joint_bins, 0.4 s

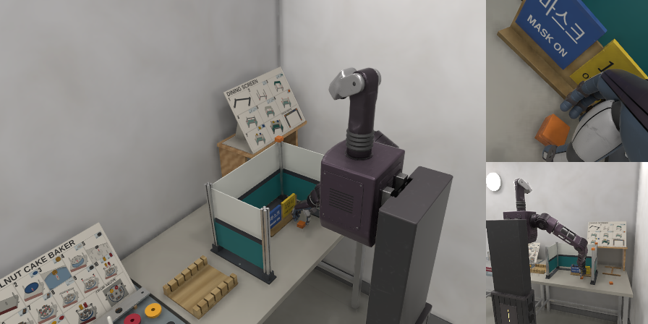R joints 29 54 -74 70 22 -14 56, 450 -342 34, 0 0 -100, 100 7 0, 41, tips 13 13 104, 18 66 106, 3 66 105, -11 66 102, -23 68 92. Torso joints 863. Base. Camera -352 848 1157, 60 -63 -50, -75 -66 -7

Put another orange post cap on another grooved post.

127 118 127 109 128 138 126 131 128 128 128 128 128 128 128 128 128 128 128 128 128 128 128 128 128 128 128
